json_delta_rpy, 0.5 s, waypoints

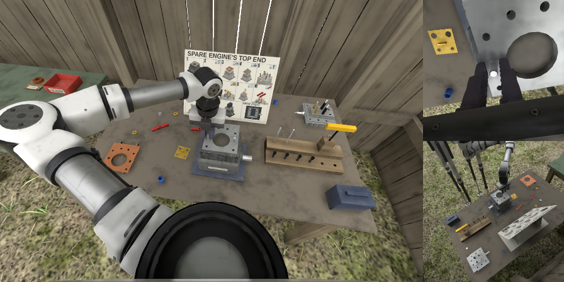R 652 12 167, 0 0 -100, -17 -99 0, 17. Base. Head 0 54. Camera 243 0 694, 59 0 -81, 0 -100 0

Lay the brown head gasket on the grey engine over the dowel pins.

{"arm": {"position": {"x": -0.1, "y": -0.2, "z": 20.7}, "grip": 0.30}, "base": {"forward": -0.1, "left": 0.3, "turn_left": 0.0}}
